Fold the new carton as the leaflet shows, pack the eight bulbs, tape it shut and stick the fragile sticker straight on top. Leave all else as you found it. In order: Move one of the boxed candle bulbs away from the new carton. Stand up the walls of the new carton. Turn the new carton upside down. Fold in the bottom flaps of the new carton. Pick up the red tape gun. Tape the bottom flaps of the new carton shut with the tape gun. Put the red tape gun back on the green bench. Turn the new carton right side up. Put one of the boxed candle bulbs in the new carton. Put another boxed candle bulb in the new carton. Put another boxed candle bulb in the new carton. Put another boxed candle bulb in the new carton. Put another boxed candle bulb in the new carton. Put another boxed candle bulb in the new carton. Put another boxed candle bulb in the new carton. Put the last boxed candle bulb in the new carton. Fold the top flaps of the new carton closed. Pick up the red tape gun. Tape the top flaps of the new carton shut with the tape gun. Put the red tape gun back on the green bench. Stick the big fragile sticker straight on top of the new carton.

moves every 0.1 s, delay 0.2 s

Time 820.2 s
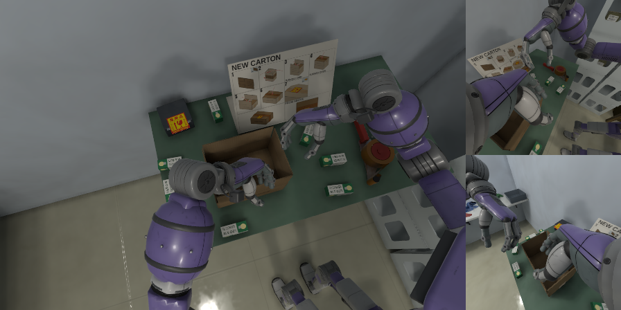C569 R539656308480583448411507545041t515518624i521575625m504574625r487574622e624665304 L520657281543583464447491416036t515480624i521431625m504427625r488427621e474639209

R497529489519479509500t500504500i500495500m500495500r500495500 L520528495521521501500t500495500i500505500m500504500r500505500e499515495
R497534490519480509500t500504500i500495500m500495500r500495500 L519533495521519501500t500495500i500505500m500504500r500505500e498519492
R496538489520480509500t500505500i500495500m500495500r500495500 L519537495523519501500t500495500i500505500m500504500r500505500
R497543489520481509500t500505500i500495500m500495500r500495500 L519541495523519501500t500495500i500505500m499504500r500505500
R497544490520481510500t500505500i500494500m500495500r500495500 L519542495522520501500t500495500i500505500m499504500r500505500
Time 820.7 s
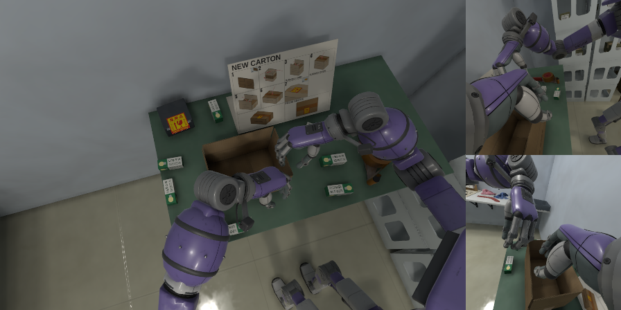C569 R538671303481594472402482508028t515524625i521567626m504567625r487566622e628676300 L530672280531594485420517442022t515473625i521439625m505433625r488434621e473647206

R498545490519481509500t500505500i500494500m500495500r500495500 L519543495521519501500t499495500i500505500m500504500r500505500
R498527494512488506500t499505500i500494500m500495500r500495500 L512526497513511501500t499495500i500505500m500504500r500505500
Rt499505500i500494500m500494500r500495500 L504510498505504500500t500495500i500505500m500504501r500505500
Rt500505500i500494500m500494500r500495500 L500501500501501500500t500495500m500504501r500505500
Rt500505500i500494500m500494500r500495500 Lt500495500m500505500r500505500
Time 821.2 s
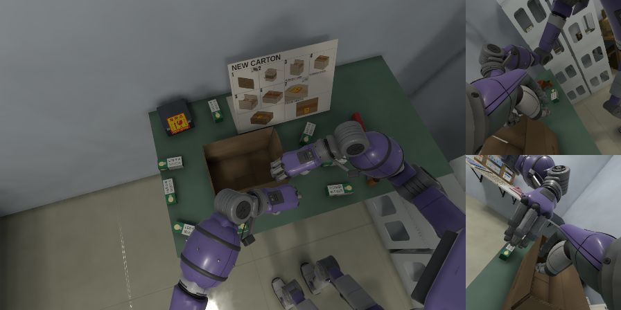C569 R536689300472596493408471474012t515531625i521559626m504559626r487559622e632686294 L538689278528596507408529474008t515466625i521446626m504439625r488442622e474656204

Rt500505500i500494500m500495500r500495500 Lt500495500m500506500r500505500
Rt500505500r500496500 Lt500495500m500506500 B501500500
Rt500506500 Li500501500m500503500 B508503500
R500500500t500502499m500499499 Lt501487496i500508497m500503498 B521509500
Rt501512496i499493497m500496498 Lt503477490i499514494m501505496 B536515501
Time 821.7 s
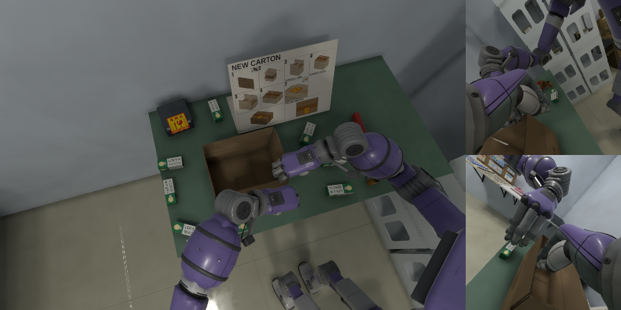C569 R536689300472596492408471474000t515539625i521551626m504551626r487551622e632686295 L538689278528596508408529474000t515460625i521448626m504447626r488449622e473656205

Rt503523490i498486494m501493497 Lt503474488i499516493m501506497 B548520501
Rt504531485i498482491m501491496 Lt503479490i498514494 B553523501
Rt503521490i499487494m501495497 Lt502490495i497508496m500502499 B553523501
Rt502511495i501492496m500498498 Lt501501500i497499500m499500500 B548520501
Rt501501499i501497499m499501500 Lt502502500m499500500 B536515501
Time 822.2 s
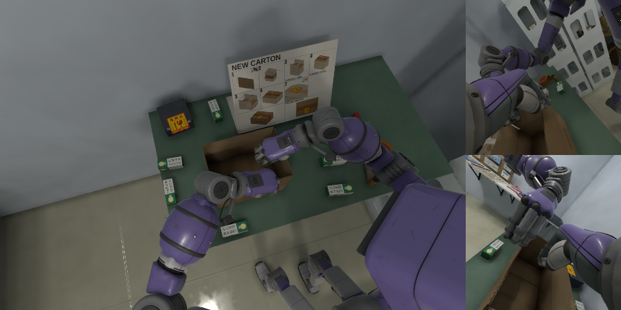C569 R519689315472596492408471474000t514544623i520551626m504548625r487551622e612686312 L520689294528596507408529474000t513451622i522452625m504448625r488449622e454656221

Rt501499499i502498499 Lt502502500i501500500 B522509500
hold
hold
Lt501501500
hold
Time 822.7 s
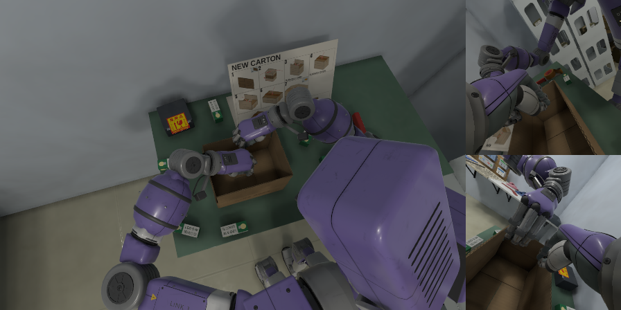C569 R507689325473596492408471474000t514541623i522551625m503550625r487551622e604686320 L509690304528596507408529474000t512454622i522450625m503447625r488449622e446656229

Rt500502500m501500500 Lt501501500
Ri499498500m501499500 Lt501501500
Li501500501
hold
hold
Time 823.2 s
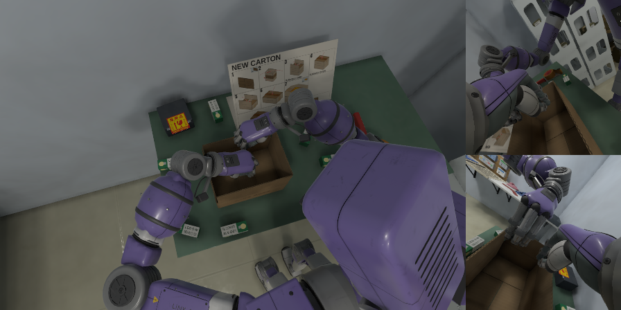C569 R508689325472596492408471474000t514541623i522551626m504550625r487551622e604686320 L510689303528596507408529474000t512455622i522450625m503447625r488449622e446656229

R502519504 L503519501
R505536507t501503499 L506536501
R505541511500501500500 L508540498500501500500
R502530513 L508529495i499500500
R499519515 L507518488m501501499
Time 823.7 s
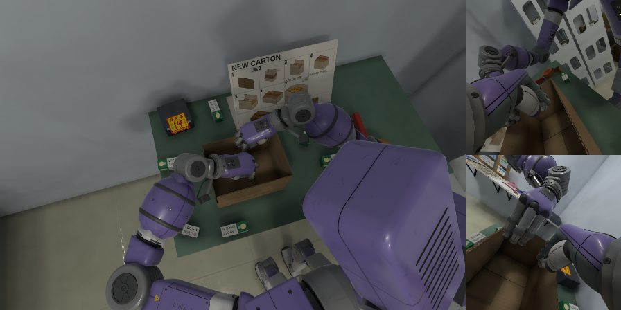C569 R509699326472596492408471474000t514541623i521551626m504549625r487551622e607690317 L512699304528596507408529474000t513455622i523450626m503447625r488449622e447661229

R496507517 L506507484
R494500518500500500500 L505501482
R495500516 L504501484m500501500e497495488
R499499505 L501500496e498496497
R503498492i499497499 L498499508
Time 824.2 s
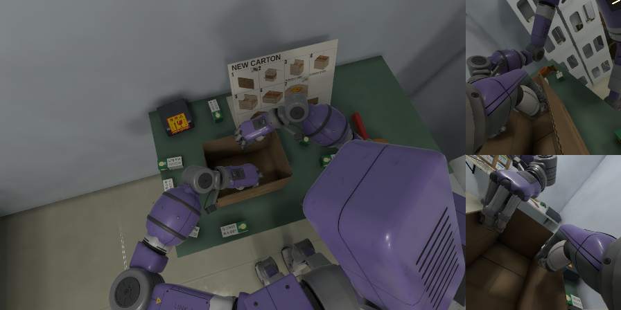C569 R508705335472596492408471474000t515541623i521551626m504549625r488550622e604689317 L515705297528596508408529474000t513456622i522450626m504447625r488449622e447662224

R505498485 L496498514
R505495484t501503500 L495493516
R504482487 L495477513
R504469492 L493459508500499500500t501500500r500499500
R513463499500503500500t501503499 L482451498498494501500t501509502i501492502m500493501r499492501
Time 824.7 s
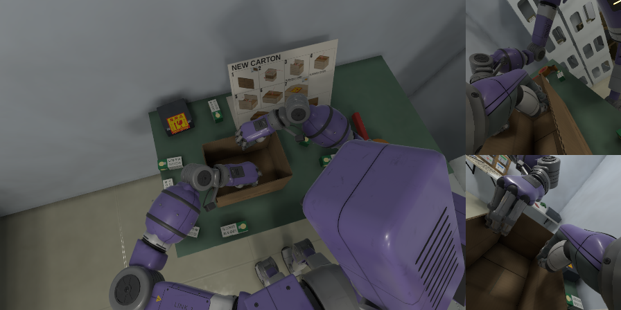C569 R509703330472596492408471475000t514541624i521551626m504549625r487551622e607690317 L513703301528596507408529475000t513456622i522450626m504447625r488449622e447661228

R524468506500507499500 L469455487495489502500t500525503i501477503m500479502r499481502e491472475
R535477512500510499500 L456466479493485503500t500534501i501472501m500476500r500471500e492473462
R541485516499511498500 L449476474492484503500t500527500i500476499r501478499e495478456
R545490519499512498500 L444487472491483503500t501515499i499485498m500487499e499484455
R546491520499513498500 L442494471491482503500t501505500r500494499e502487455
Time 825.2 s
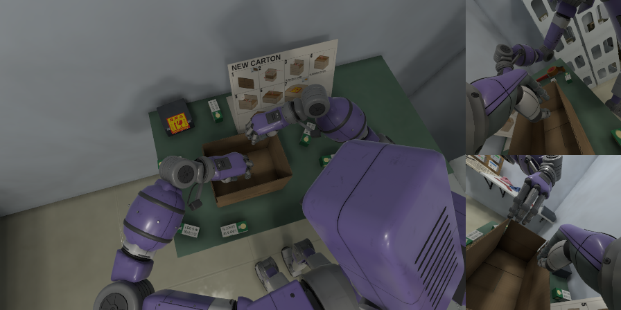C569 R520688333472596496405472484000t515541624i521551626m504549625r487551622e618685320 L499682296524597505413524458041t513482624i524426628m504426626r487426623e444649215

R545489519500513499500 L443500471491483504500t501501500i499497499r500496500e504488459
R546490519500513498500 L442505471491483504500
R545490519500512498500i500498499 L446514474491482504500t501499500i499500499
R545490519500513498500 L449526476490481504500i499501500
R545490519499513498500 L459542480490481504500t501499501i499501500
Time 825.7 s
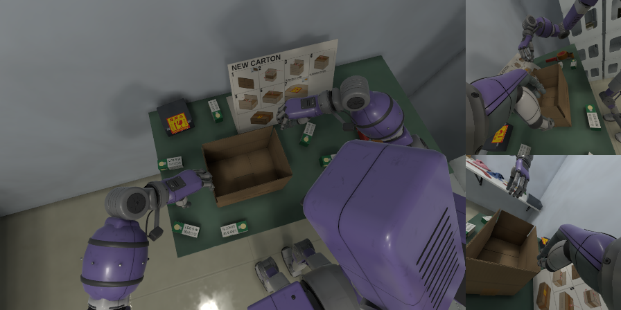C569 R544683343475597501404475507000t515541624i521551626m504549625r487551622e638681317 L469681281518598497429511430060t514491624i522416626m504417626r488416622e446643194

R545489519500513498500 L468553485491481504500
R545490519500512498500 L477558489492483504500
R545490520500512498500 L480561491492483504500
R546490520499513498500 L481563491492483504500
R542490518499512498500 L483559492493485504500
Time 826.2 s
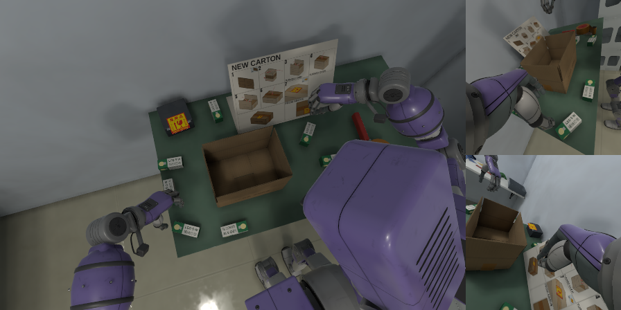C569 R568677353478597506407477529000t515541624i521551626m504549625r487551622e655673310 L451705272516598486456494410058t515490625i521417626m504417626r488416622e448644188

R526494511500508499500i500497499 L490537495496491503500
R509498505 L496513499
R501500501 L499502500500499501500
L500500500
hold
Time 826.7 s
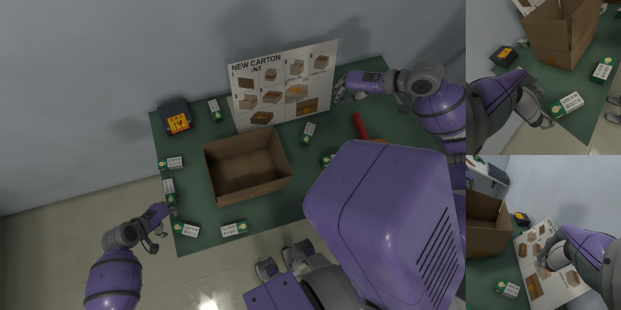C569 R582674360481598509412479542000t515541624i521551626m504549625r487551622e662669306 L445724269515597481473485405058t515490625i521417626m504417626r488416622e447647190

hold
hold
R500501500
hold
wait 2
L513513496
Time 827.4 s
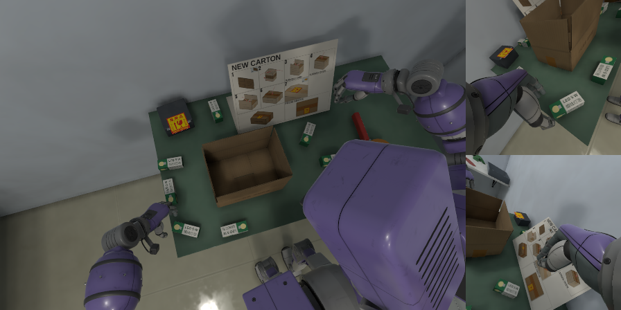C569 R582674360481598509411479542000t515541624i521551626m504549625r487551622e662669306 L445724269514597481473485405058t515490625i521417626m504417626r488416622e448646190

L525526493500499500500t500498500i500502500m500503500r500503500
L524534493i500501500m500501500
L515535496t500494499i500504499m500503499
L507530498t500500499i500500499m500501500
L502521500t500496500i500503500m500503500r500506500
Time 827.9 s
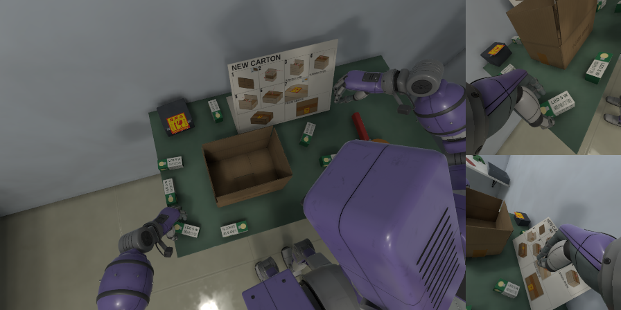C569 R582674360481598509411479542000t515541624i521551626m504549625r487551622e662669306 L454737266515597481474485405054t515487625i521419626m504419625r488419622e448649191

L499510500t500499500r500502500
L500503500t500495500i500505500m500505500r500505500
Lt500496500i500505500m500505500r500505500
Lt500496500i500505500m500505500
Lt500496500i500505500m500505500r500506500
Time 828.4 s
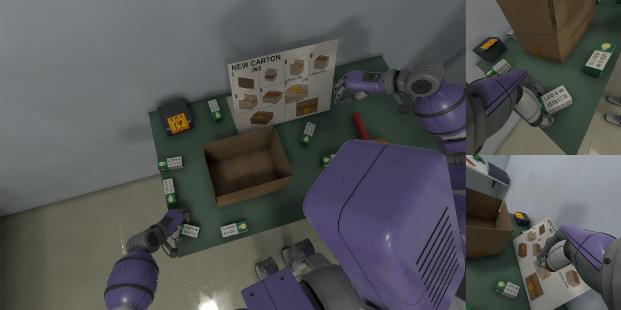C569 R582674360481598509411479542000t515541624i521551626m504549625r487551622e662669306 L454742266515597481474485405044t515483624i521424625m504424625r488424622e447651193

Lt500496500i500505500m500505500r500506500
Lt500496500i500505500m500505500r500506500
Lt499500500i500505500m500505500r500506500
Lt500499500i500501500m500501500r500501500
Lt500494499i500502499r500502499
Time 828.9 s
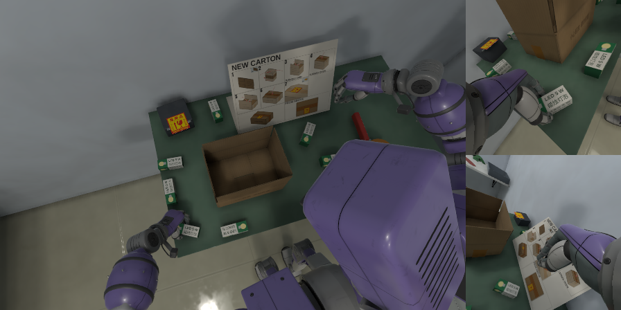C569 R582674360481598509411479542000t515541624i521551626m504549625r487551622e662669306 L454742266514597481474485405034t515480624i521430626m504431626r488433622e447651193

Lt501488498i500503499m500501499r500502499
Ri499497499 Lt501486498i500505499m500502499r500502499
Lt500488498m500503499
Lt500488498i500507499m500504499
hold
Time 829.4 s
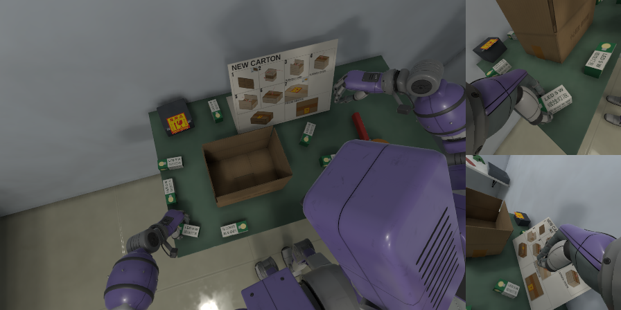C569 R582674360481598509411479542000t515541624i521551626m504549625r487551622e662669306 L454742266515597481474485405032t516478624i521431626m504431625r487433622e447651192

Ri500497499
Lt499489498
R500502500m500500499r500501500 L500498500
R500510502498499499500t500494501i500506501m499508501r499508501 L500488500
R499519505496499497500t500479502i501518502m499520502r499519501 L500475500
R499523506495499496500t500471501i500529500m500530501r500529500 L502460502500501500500
R499524506496499496500t500475500i500527499m500522500r501522499 L505450504499503499500
R499524506496499497500i499516498m501515499 L510442508500509499500
R498524506496499497500r500506499 L516438511500513500500
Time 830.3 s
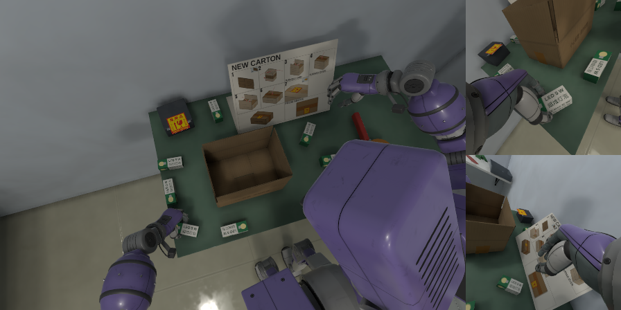C569 R581682361485599503410485541038t515519625i522573627m504573626r487574623e659671307 L454730267514597481473485405032t516478624i521431626m504431625r487433622e448646188

R498524507496499496500r500504500 L519437513500516500500
R499525507496498496500 L520437515499516500500
R499524506496498496500 L523442518499516499500e492502524
R499523506495499497500 L528446521500517499500e491500533
R498524506495499497500 L537455528500519499500e491503547
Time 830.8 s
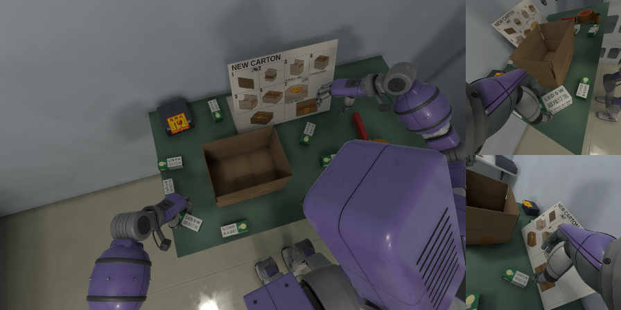C569 R581695364491600496408494540058t514510625i521583625m504583626r487584622e655675309 L463698273509597477452484414032t515478624i521431626m504431625r487433622e447644192

R498524506496499496500 L546469533499519500500e492506556
R498524507496499496500 L552484538500518500500
R499526506496499496500 L553495539500516500500
R499523507496499497500 L555498540500516499500
R499523506496499497500 L554501540500516499500
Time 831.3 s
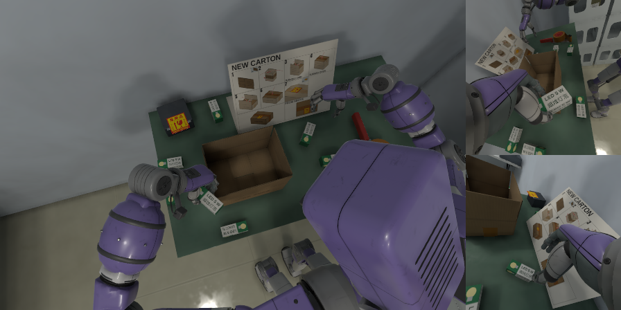C569 R580707367498599487408503538058t515510625i521583625m504583626r487584622e649679312 L484682289501597476427484434032t515478624i521431626m504431625r487433622e444647221

R499524506496499496500 L554505539501516500500e521504565
R498524506496499496500 L554509539501516500500e527503563
R499524506496499496500 L551515537501515500500e532506558
R499522505496499497500 L547519534500514499500e534509551
R499514504497499498500 L531514522500509499500
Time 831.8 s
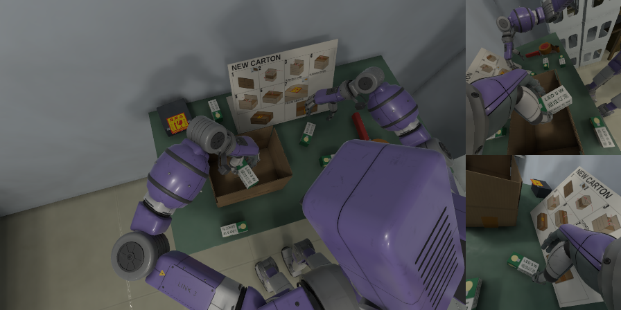C569 R580720370505598479407512536058t515510625i521583625m504583626r487584622e641681315 L511684310494597476411484458032t515478624i521431626m504431625r487433622e456650255

hold
L500501500501500500500
hold
R500503498 L499503499
R497515493 L496518500
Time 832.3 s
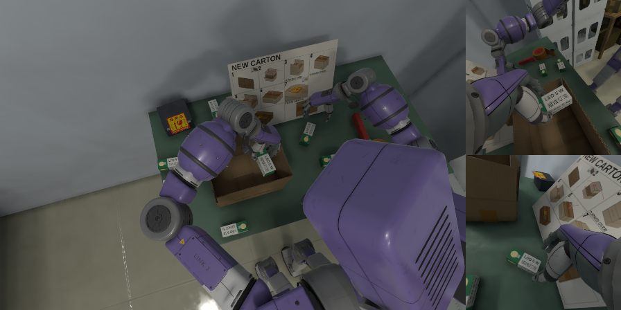C569 R580724371508597476407516534058t515510625i521583625m504583626r487584622e639682316 L522689317492597476407484468032t515478624i521431626m504431625r487433622e462651264

R494528486t500503500i500497500m500497500r500497500 L493536499
R493535486t501504500i500498500m500499500 L494546499
R495535490t501508499i500496500m500497499 L497548499
R498528496t500500499i500499500m500499500 L500548500e502520495
R500518499t500504500i500496500m500497500r500493500 L500547500501499500500e504518496
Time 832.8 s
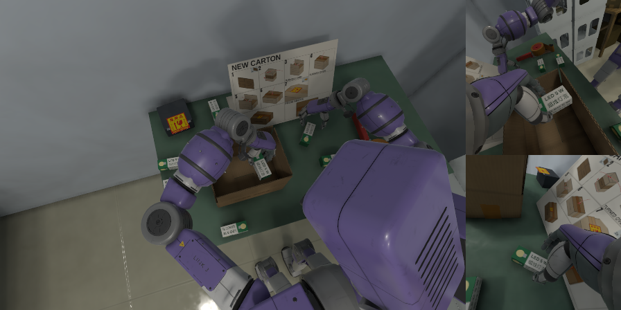C569 R577736366508597476407516534053t515513625i521581625m504581626r487581622e639688312 L520703317492597476407485468032t515478624i521431626m504431625r487433622e461660261

R500509500t500501500i500498500r500498500 L500547500e505520496
Rt500504500i500495500m500495500r500495500 L500547500e507521497
Rt500504500i500495500m500495500r500495500 L500547500e509522499
Ri500495500m500495500 L500543500e509519499
Rt500504500i500495500m500495500r500494500 L500534499
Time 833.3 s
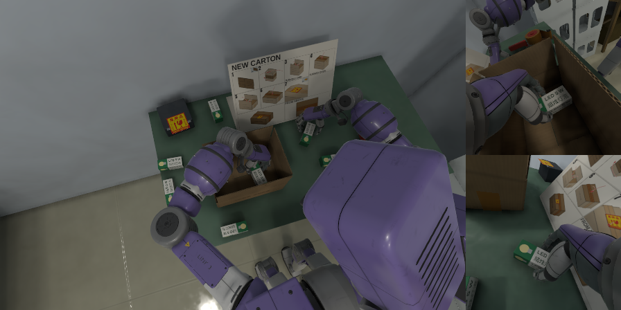C569 R577743366508597476407516534044t515517624i521576625m504577625r487576622e638689311 L519728317492597477407485467032t515478624i521431626m504431625r487433622e464670259

Rt500504500i500495500m499495500r500494500 L500520500t499491498i499505499m501503499r500501500
Rt500504500i500495500m499495500r500494500 L501508500t500497500i500502500m500501500
Rt500499500i500498500m500494500r500494500 Lt500501500i500499500m500499500r500499500
Rt500501500m500499500r500499500 Lt500501500i500499500r500499500
Rt500507499i500497499m500500499r500498499 Lt500501500i500498500m500498500r500498500
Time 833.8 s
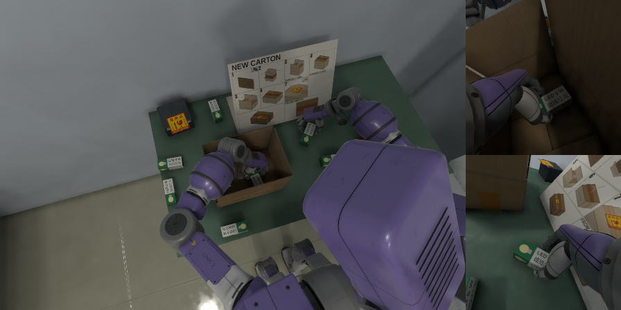C569 R577742366508597476407516534034t515520625i521570626m504569626r487568622e638689311 L520740317492597477407485467033t515479625i521430626m504431626r487432622e467675259

Rt500513498i500495499m500500499r500498499 Lt500502500i500497500m500497500r500497500
Rt500514498i500494499m500498499r500498499 Lt500504500i500495500m500494500r500493500
Rm500497499 Lr500493500
Ri500492498m500496499 Lt500501500
hold
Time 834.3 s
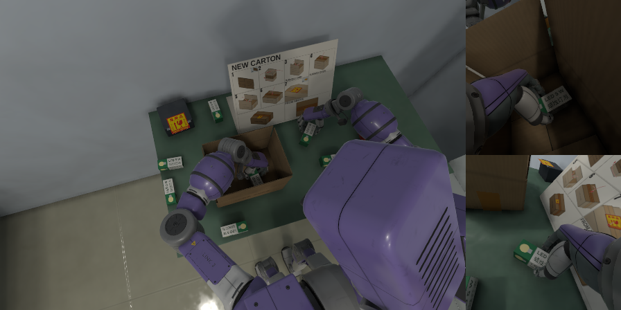C569 R577742366508597476407516534032t516522625i521569626m504569625r487567622e638689311 L520740317492597477407485467042t515483625i521426626m504426626r487427622e467675259

Rt499512497 Lt500499500
hold
R500498500 L500497500
R500488500 L500481500
R500474500 L500463501
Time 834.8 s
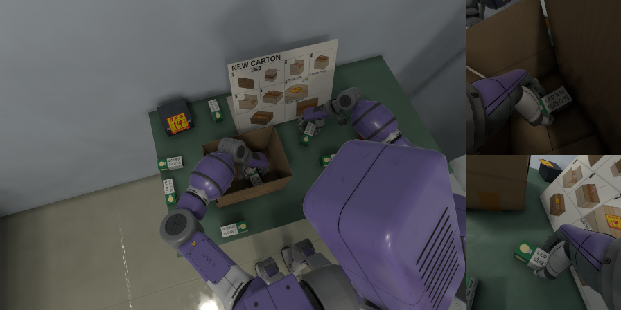C569 R577742366508597476407516534032t515522624i521569625m504568625r487567622e638689311 L520740317492597477407485467044t515483625i521424626m504424626r487423622e467675259

R498459499 L500453501
R495448496500498500500 L500452500
R489441493500495500500 L499452499e492476503
R484438489500492500500 L500452500e493475504
R481438487500491500500 L500453500e495477505
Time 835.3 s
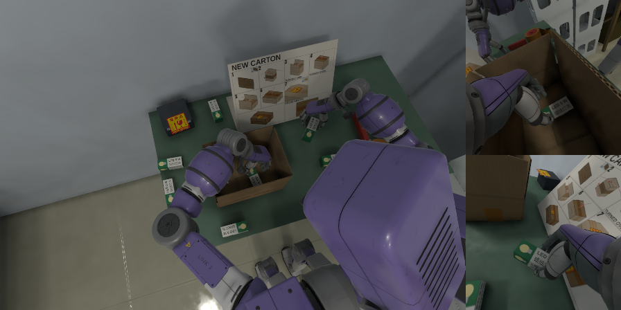C569 R576724365508597477407515533032t515522624i521569625m504568625r487567622e640683314 L520720317492597477407485467044t515483625i521424626m504424626r487423622e462665259

R480438486499491500500 L500453500e497479504
R478439485499491500500 L498453500e497478504
R475441483499490500500 L494454499500499500500e496478501
R467451477500490500500 L481464495502493499500e486484485
R458458472500490500500e472477517 L467471492506485498500e476488466
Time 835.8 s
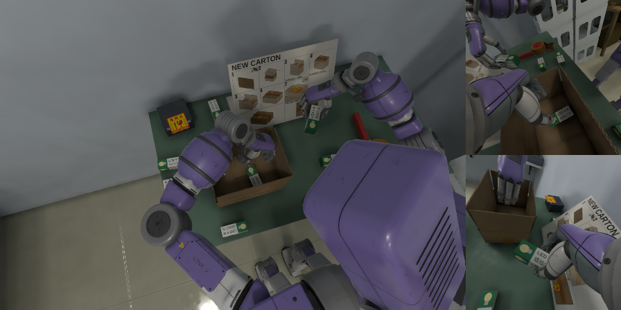C569 R566692358512597479403516518032t515522624i521569625m504568625r487567622e632673323 L519696317492597477407485466044t515483625i521424626m504424626r487423622e460654261

R451476466499490500500e470484513 L456483488508480497500e471494451
R447487463500490500500 L451486488510478497500
R446497462500491500500 L450489488510477497500
R446500462500491501500 L449489488509477498500
R446502462499491501500 L449489487509478498500
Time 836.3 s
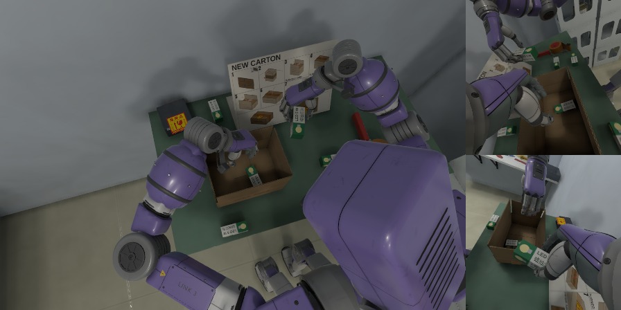C569 R543677341516597481401516499032t515522624i521569625m504568625r487567622e614667329 L500684312501599489421494439044t515483625i521424626m504424626r487423622e447650237

R444504461499491500500 L449489487510478497500
R446508462500491500500 L450489487510478497500
R446515463500491501500e459498493 L449489487510477498500
R449524465500491501500e465498492 L450489487509477498500
R456527469500492501500e468502489 L455489488509479497500
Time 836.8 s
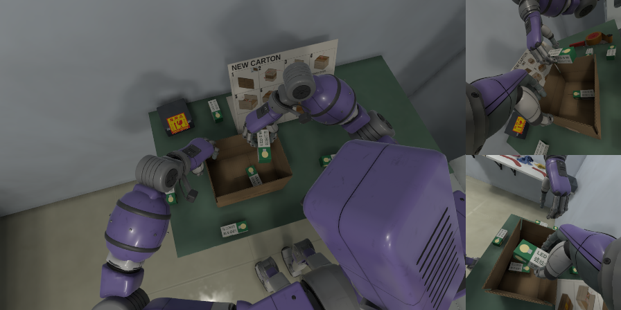C569 R515680321519597483403516483032t515522624i521569625m504568625r487567622e590667327 L474678306506599509452511413044t515483625i521424626m504424626r487423622e444647208

R473519481 L471493493506487498500
R490508493
hold
hold
hold
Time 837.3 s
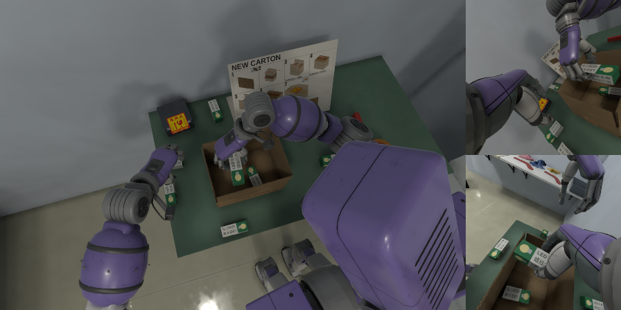C569 R500689310520597485405516475032t515522624i521569625m504568625r487567622e581667323 L459674302506598520475521406044t515483625i521424626m504424626r487423622e445644198

hold
L500501499
hold
R500500500
hold
hold
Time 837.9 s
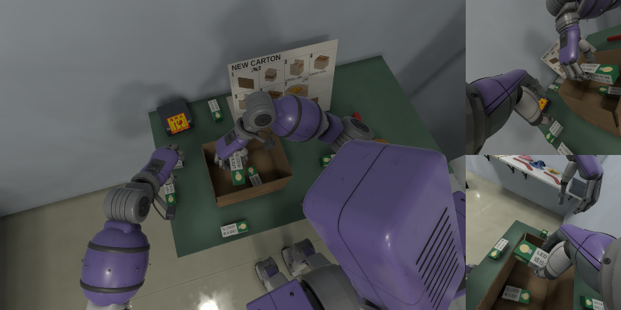C569 R500689311519597485404515475032t515522624i521569625m504568625r487567622e581668324 L459675302506598520474521406044t515483625i521424626m504424626r487423622e445644197

Re502493504
Re507480509
Re511470513
R500499501500500500500e511466512
Re509466510
R500499500e507464508
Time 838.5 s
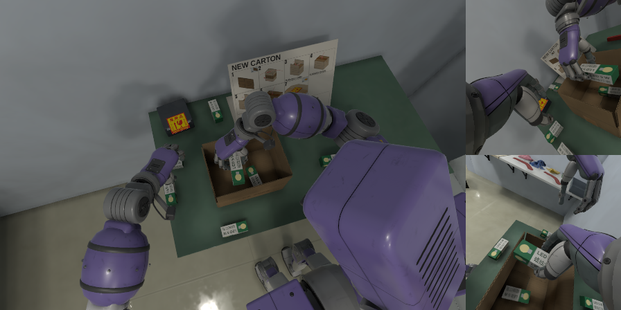C569 R500689310520597485404515475032t515522624i521569625m504568625r487567622e584657328 L459675302506598520474521406044t515483625i521424626m504424626r487423622e445644197

Re506465506
Re504465503
Re502464500
Re499467498
hold
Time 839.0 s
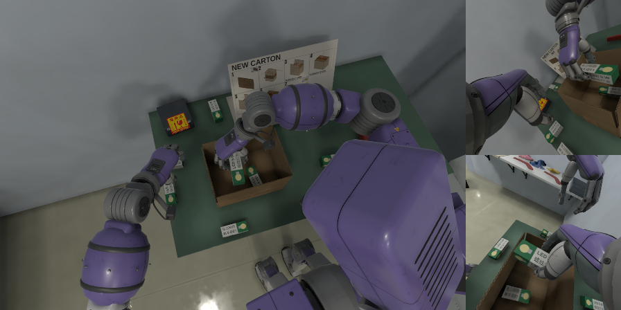C569 R500689311520597485405515475032t515522624i521569625m504568625r487567622e587639330 L459674302506598520474521406044t515483625i521424626m504424626r487423622e445644197

hold
hold
hold
R503519502
R504538504500501500500
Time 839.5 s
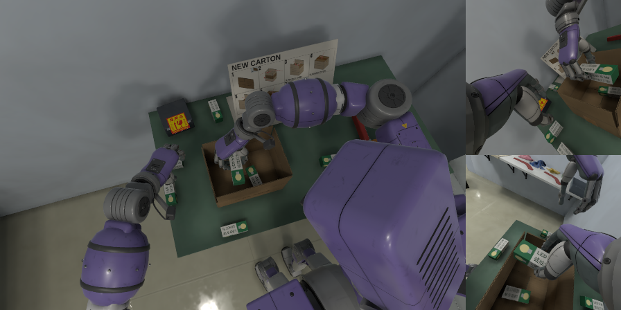C569 R500689311520597485405515475032t515522624i521569625m504568625r487567622e587634330 L459675302506598520474521406044t515483625i521424626m504424626r487423622e445644197

R504548503e501523502
R501547501e498522500
R500548499e496524498
R500547500e496526497
R500548500e495527496
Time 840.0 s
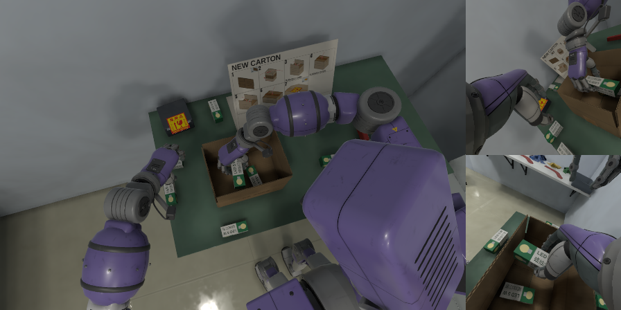C569 R501711311520597485404515475032t515522624i521569625m504568625r487567622e587646330 L459674302506598520474521406044t515483625i521424626m504424626r487423622e445644197

R500548500e495527495
R500546500
R500544500
R500533500
R500519500t499509498i500495499m501498500r501499500
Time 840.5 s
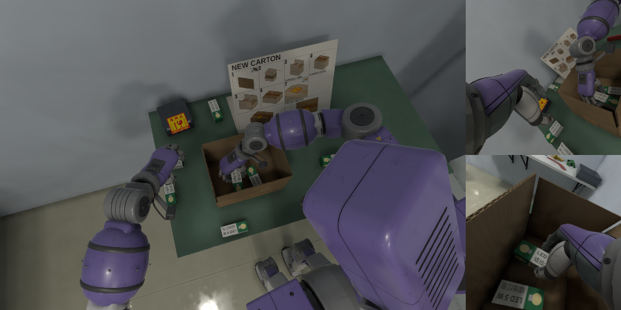C569 R501735312520597484404516475032t515522624i521569625m504568625r487567622e584660327 L459675302506598520474521406044t515483625i521424626m504424626r487423622e445644197

R500508500t500503500i500498500m500499500r500499500
Rt500499500i500501500m500501500r500501500
Rt500499500i500501500
Rt500499500i500502500m500502500r500502500
Rt500498500i500503500m500503500r500503500
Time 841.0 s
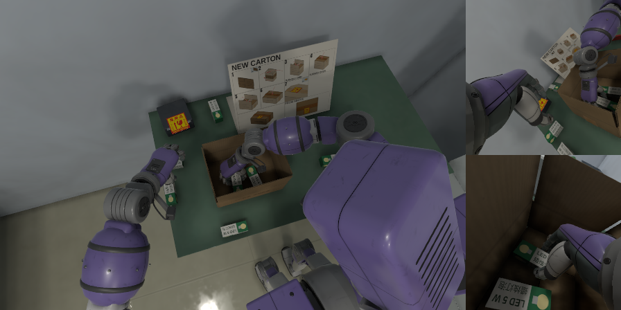C569 R501741311519597485404515475035t515520624i521570625m504570625r487568622e583664326 L459675302506598520474521406044t515483625i521424626m504424626r487423622e445644197

Rt500496500i500504500m500504500r500504500
Rt500497500i500504500m500504500r500504500
Rt500499500m500503500r500506500
Rt500501500m500502500
hold
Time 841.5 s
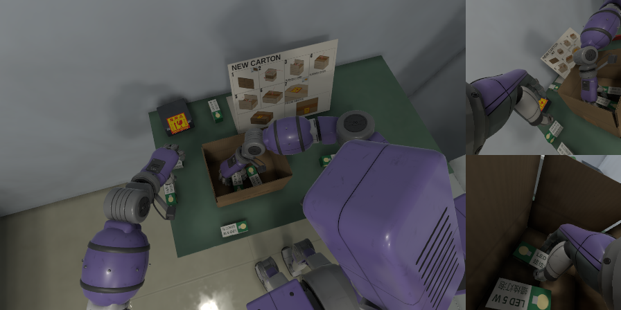C569 R501740312519597485404515475043t515516625i521575626m504575626r487574622e583663326 L459675302506598520474521406044t515483625i521424626m504424626r487423622e445644197

hold
R500496500 L499502500500498500500t500502500i500498500m500498500r500498500
R500476500e503483505 L496509498499489500500t500507500i500493500m500493500r500493500
R500454500e506470509 L494517497498479499500
R500441500e507463510 L493521496498474498500
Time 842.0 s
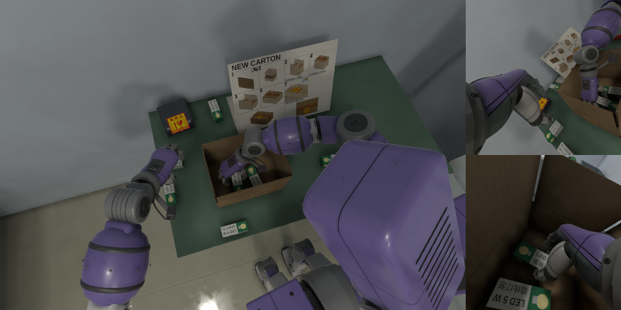C569 R501737312520597485404515475043t515517624i521575626m504576626r487577622e584661327 L458676302505598520480520404048t515485625i521422626m504421626r487421622e446644196

R500442499e507466508 L493522496498474498500
R499440501e506466505 L493522496498473498500
R500442500e505468503 L493522496498474498500
R501441501e505468502 L492521497498474498500
R505446502500501500500e509472502 L492522496498474498500
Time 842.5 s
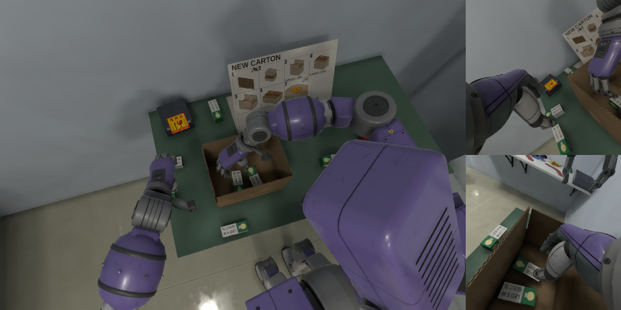C569 R501706312519597485404515475043t515517624i521575626m504576626r487577622e587643330 L454687300499599517526517405057t515489625i521417626m504417626r487417622e446645194

R521455512502505502500e530476505 L492520497499473498500
R540469523503510505500e553482507 L493521497499473498500
R553481530504512506500e568489505 L494521497498474498500
R557487532504513507500e571493499 L494522496497474498500e498510521
R558490533504514507500e573496492 L492522496497473498500
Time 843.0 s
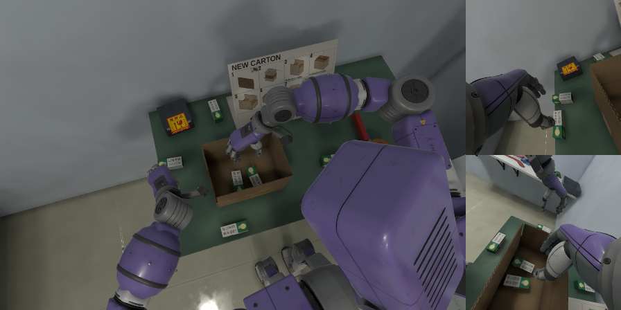C569 R515686320512599487401510487043t515517624i521575626m504576626r487577622e607632333 L450698298496599513567512427057t515489625i521417626m504417626r487417622e445650201

R557490532504514506500e569499486 L491521497498474499500
R558491532504514506500e565505481 L492523496498474498500
R557491532505513506500e562506476 L492522496497474498500
R556490532505513507500e559508471 L492521497497474498500
R557490533505514506500e553508468 L492522497497474498500
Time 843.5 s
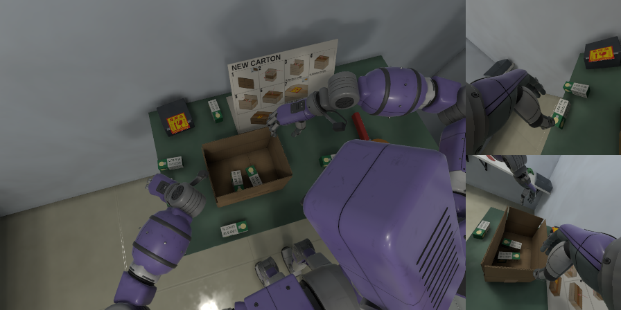C569 R544681337497600494401497512043t515517624i521575626m504576626r487577622e643632325 L446710295496600507593507465057t515489625i521417626m504417626r487417622e445656212

R557490532504514506500 L492522497498474499500
R556491531504513506500 L492522496498474499500
R558491532504513507500 L492522496498474498500
R554491531505513506500 L493520496498476498500
R535494520503509504500 L495514498498484499500
